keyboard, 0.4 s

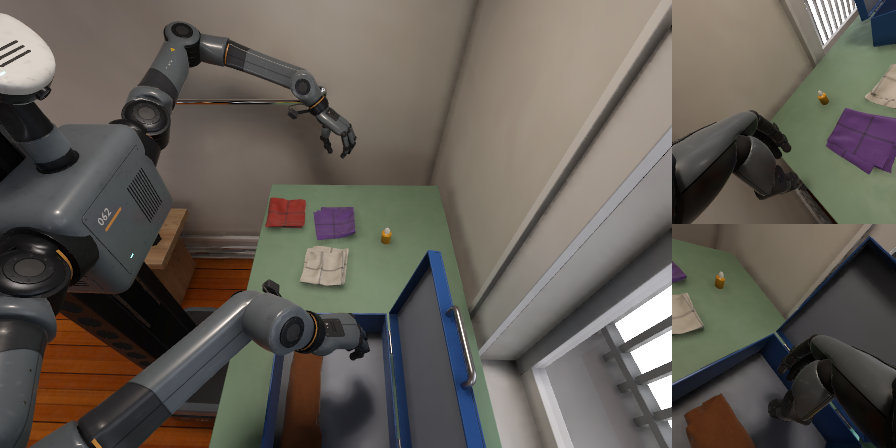R -14 653 245, -6 100 -2, 95 7 31, 37, tips 16 19 124, 26 73 125, 6 73 125, -15 74 121. L -10 643 864, 2 100 0, -93 1 37, 30, tips 17 -24 123, 26 -70 125, 6 -71 125, -15 -70 121. Base. Camera 825, -2 76 65, 100 2 0

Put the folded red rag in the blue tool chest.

R> a26 r1 w64 i1 q12 l1 x3 thumb 0 1 0 index 0 0 -1 middle 0 1 0
